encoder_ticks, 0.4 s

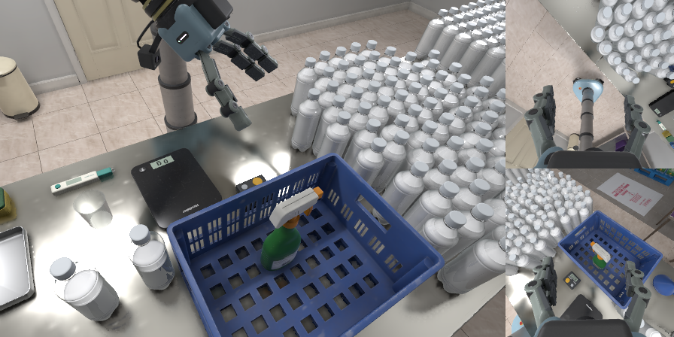R joints 13 77 69 92 -56 -25, 514 -711 392, 71 1 -71, 1 -100 0, 104. L joints 86 -22 22 -2 -108 22, 629 -3 434, 0 0 -100, 0 -100 0, 104. Torso joints 696. Camera 576 -1046 640, -11 64 -76, 97 24 6
2191,2928,2838,3091,1416,1762,104,3023,1797,2296,2029,821,2294,104,696

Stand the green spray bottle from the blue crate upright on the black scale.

2300,2890,2704,3136,1423,1606,104,3020,1797,2303,2028,818,2293,104,696
